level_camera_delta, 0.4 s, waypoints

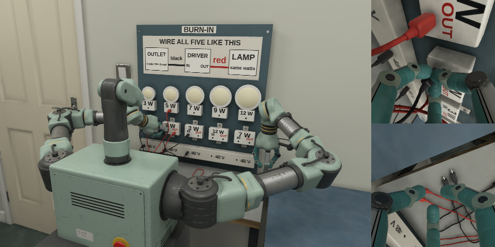R 326 449 958, 5 99 11, -95 8 -29, 24, tips 0 -20 147, 17 10 147, -17 10 147. L -102 408 1256, 54 51 67, -19 -70 69, 3, tips 0 5 141, 10 -4 144, -13 -4 145. Base. Camera 583, 1 28 96, 100 -2 0

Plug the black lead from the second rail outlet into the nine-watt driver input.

R501501501500500500501t500500500i500501500m500501500 L503502509500500500508t500489493i476513483m526512481 B500500500
